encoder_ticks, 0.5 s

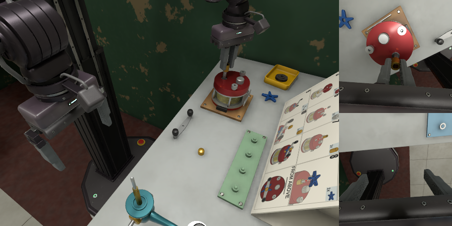R joints -49 -8 9 133 -14 -83 2, 208 -243 177, 0 0 -100, 0 -100 0, 110. L joints -21 1 -3 112 -10 -90 -22, 338 195 144, 0 0 -100, -57 -82 0, 16. Torso joints 915. Base. Camera 485 -370 489, -39 60 -70, 86 51 -3
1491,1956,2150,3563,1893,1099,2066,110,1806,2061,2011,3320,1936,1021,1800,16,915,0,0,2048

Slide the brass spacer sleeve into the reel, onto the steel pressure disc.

1490,1956,2150,3564,1893,1098,2066,110,1811,2041,2052,3319,1781,1016,1573,0,915,0,0,2048
